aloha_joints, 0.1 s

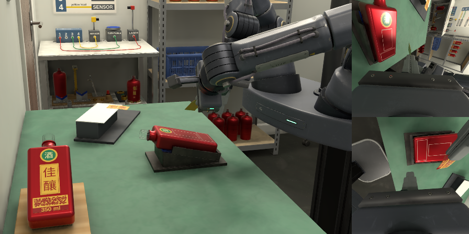R joints -30 40 11 112 -51 45 2, 396 6 937, 23 -6 -97, 94 -23 23, 0. L joints 28 57 46 83 -4 66 -10, 483 45 983, -29 -77 -57, -23 -53 82, 0. Torso joints 539. Base. Camera 1059 929 1291, -47 -82 -32, -87 49 2
[0.494, 0.991, 0.811, 1.457, -0.072, 1.150, -0.168, 0.00, -0.519, 0.703, 0.199, 1.954, -0.890, 0.793, 0.043, 0.00, 0.539, 0.000, 0.000, 0.000]

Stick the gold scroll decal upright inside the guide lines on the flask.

[0.548, 1.044, 0.821, 1.481, -0.118, 1.202, -0.299, 0.00, -0.519, 0.703, 0.199, 1.953, -0.889, 0.794, 0.042, 0.00, 0.539, 0.000, 0.000, 0.000]
